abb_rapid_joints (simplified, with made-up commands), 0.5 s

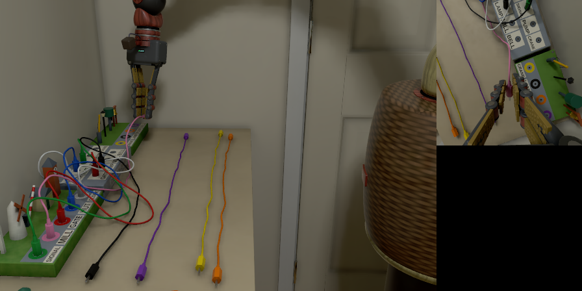R joints 14 40 30 59 16 52 77, 744 -115 111, 5 21 -98, 98 -18 1, 13. Torso joints 251. Base. Camera 342 902 433, 19 -91 -36, -98 -20 -1
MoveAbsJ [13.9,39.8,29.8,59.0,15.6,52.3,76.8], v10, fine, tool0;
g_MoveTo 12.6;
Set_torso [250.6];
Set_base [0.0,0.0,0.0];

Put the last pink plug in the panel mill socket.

MoveAbsJ [19.6,28.8,39.8,68.7,56.0,47.9,61.9], v150, fine, tool0;
g_MoveTo 0.3;
Set_base [0.2,0.0,0.0];
